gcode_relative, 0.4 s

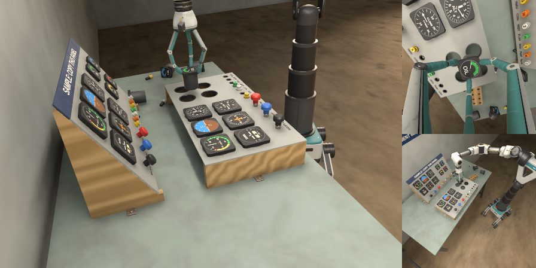R 506 -535 989, -1 0 -100, -54 -84 0, 61, tips 0 -38 199, 31 18 199, -32 19 199. Base. Camera 1599 -413 1392, -85 -8 -53, -5 100 -8

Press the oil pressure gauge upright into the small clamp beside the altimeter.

G91 G1 X11.4 Y-6.0 Z-12.2 A-0.1 B0.1 C2.3 S46.3
M100 (index) 1.0 -0.6 0.7
M100 (middle) -0.3 -0.9 0.9
